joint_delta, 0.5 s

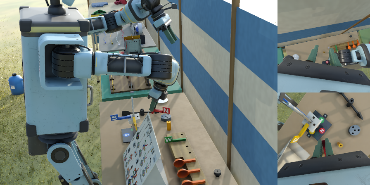R joints 89 11 -111 80 -74 58 -72, 396 19 868, -25 26 -93, 73 69 0, 11. L joints 90 27 -62 96 -109 89 27, 539 74 1175, 40 -30 -87, -59 -81 1, 36. Torso joints 515. Base. Camera -75 -1459 1644, 24 88 -41, 95 -30 -7

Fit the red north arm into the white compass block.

R489441511477506578334489
